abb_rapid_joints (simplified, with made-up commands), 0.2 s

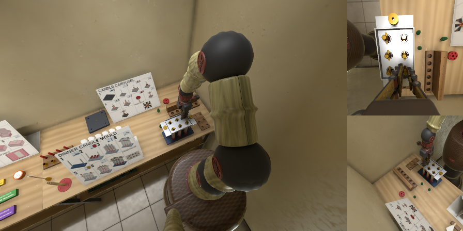R joints 14 -1 48 105 0 27 -105, 442 -102 1015, 1 0 -100, 100 1 1, 13. Torso joints 367. Base. Camera 37 162 1842, 45 -21 -87, -43 -90 0
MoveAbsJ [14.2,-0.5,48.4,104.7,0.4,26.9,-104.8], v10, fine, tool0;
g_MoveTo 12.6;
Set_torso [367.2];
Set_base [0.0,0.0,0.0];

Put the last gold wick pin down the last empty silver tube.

MoveAbsJ [14.1,-0.3,48.5,104.6,0.3,26.7,-104.7], v20, fine, tool0;
g_MoveTo 27.6;
